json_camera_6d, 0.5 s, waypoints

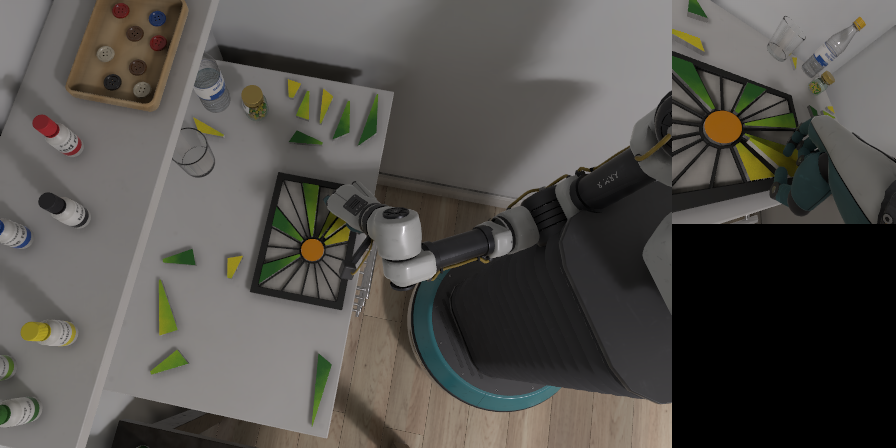R 19 -13 1043, 2 17 99, -72 -68 13, 8, tips 18 30 107, 18 62 108, 7 45 63, -10 43 56, -22 42 51. Base. Camera 1038, -1 -25 -97
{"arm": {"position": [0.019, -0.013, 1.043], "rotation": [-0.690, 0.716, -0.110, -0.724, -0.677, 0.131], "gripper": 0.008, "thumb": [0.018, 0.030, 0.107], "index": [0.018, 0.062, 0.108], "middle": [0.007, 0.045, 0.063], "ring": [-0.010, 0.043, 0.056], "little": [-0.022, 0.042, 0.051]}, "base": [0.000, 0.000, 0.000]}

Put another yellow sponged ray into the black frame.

{"arm": {"position": [0.018, -0.011, 1.051], "rotation": [-0.689, 0.716, -0.109, -0.724, -0.677, 0.131], "gripper": 0.000, "thumb": [0.018, 0.036, 0.104], "index": [0.019, 0.055, 0.106], "middle": [0.007, 0.045, 0.062], "ring": [-0.010, 0.043, 0.056], "little": [-0.022, 0.042, 0.051]}, "base": [0.000, 0.000, 0.000]}
